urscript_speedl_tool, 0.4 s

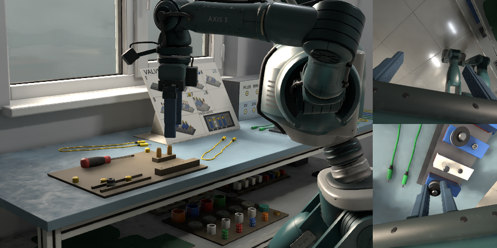R 396 382 2130, 1 100 1, 99 -1 -14, 21. L -22 216 1020, 0 100 0, 8 0 100, 110. Base. Camera 475, 0 21 98, 100 -1 0

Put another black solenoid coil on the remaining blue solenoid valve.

speedl(in_tool([0.000, 0.000, 0.000, 0.00, 0.00, 0.00]), a=5) # right
rq_move(182) # right
speedl(in_tool([0.000, 0.000, 0.000, 0.00, 0.00, 0.00]), a=5) # left
rq_move(0) # left
set_base([0.000, 0.000, 0.000])
